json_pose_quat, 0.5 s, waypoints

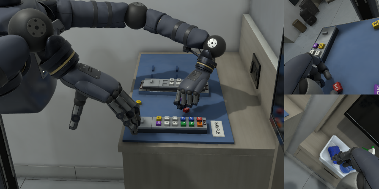R 318 -348 260, 0 0 -100, 100 0 0, 96, tips 15 -12 123, 21 106 124, 4 106 125, -13 107 122, -28 104 102. L 537 111 25, -2 -2 -100, 74 67 -3, 12, tips 17 -27 107, 17 -66 108, 6 -43 74, -10 -40 66, -21 -39 59. Base. Camera 403 -959 643, -1 89 -47, 100 0 -3
{"right": {"position": [0.318, -0.348, 0.260], "rotation": [0.001, -0.707, -0.707, 0.000], "gripper": 0.096, "thumb": [0.015, -0.012, 0.123], "index": [0.021, 0.106, 0.124], "middle": [0.004, 0.106, 0.125], "ring": [-0.013, 0.107, 0.122], "little": [-0.028, 0.104, 0.102]}, "left": {"position": [0.537, 0.111, 0.025], "rotation": [0.006, -0.404, -0.914, 0.014], "gripper": 0.012, "thumb": [0.017, -0.027, 0.107], "index": [0.017, -0.066, 0.108], "middle": [0.006, -0.043, 0.074], "ring": [-0.010, -0.040, 0.066], "little": [-0.021, -0.039, 0.059]}, "base": [0.000, 0.000, 0.000]}

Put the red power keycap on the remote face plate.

{"right": {"position": [0.319, -0.347, 0.260]}, "left": {"position": [0.537, 0.111, 0.012], "rotation": [0.007, -0.370, -0.929, 0.016], "thumb": [0.017, -0.028, 0.106], "index": [0.018, -0.065, 0.108], "ring": [-0.010, -0.040, 0.065]}}
